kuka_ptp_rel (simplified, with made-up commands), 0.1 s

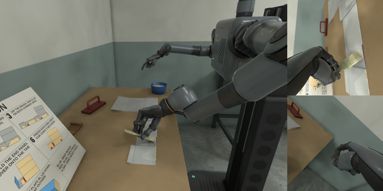R joints -20 63 19 110 70 -49 -5, 502 -513 132, 18 2 -98, 97 14 18, 0, tips 35 77 94, 30 110 121, 6 40 65, -13 37 59. L joints 30 95 -82 135 -21 -47 58, 450 291 60, 42 49 -76, -75 66 1, 7, tips 16 -34 123, 24 -57 125, 6 -59 124, -14 -43 56. Torso joints 657. Base. Camera 358 841 440, 13 -92 -37, -99 -14 -1

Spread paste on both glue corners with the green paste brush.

R: PTP_REL {A1 0.07, A2 0.02, A3 -0.07, A4 -0.08, A5 0.02, A6 0.01, A7 -0.03}
L: PTP_REL {A1 0.58, A2 -0.86, A3 0.08, A4 -0.24, A5 1.10, A6 -0.40, A7 -0.93}
L: GRIP(0.0)
